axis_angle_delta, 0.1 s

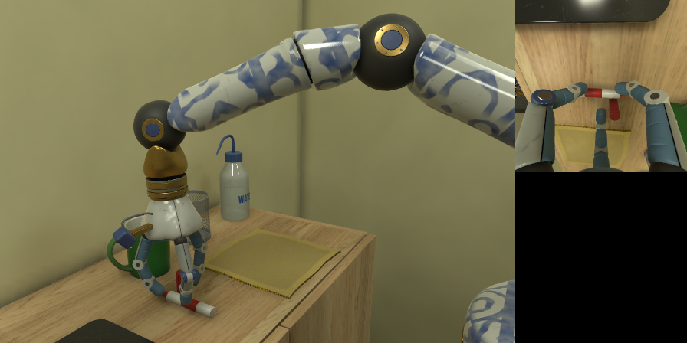R 618 199 40, -6 0 -100, 86 -50 -5, 47, tips 0 -32 146, 27 16 146, -27 16 146. Camera 186 637 389, 52 -81 -26, -84 -54 -1

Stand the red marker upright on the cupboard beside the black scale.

position: 0.0 0.0 -2.0; rotation: 0.14 -0.61 -0.78 0.2; gripper: 4.8; thumb: 0.0 0.0 0.0; index: 0.0 0.0 0.0; middle: 0.0 0.0 0.0
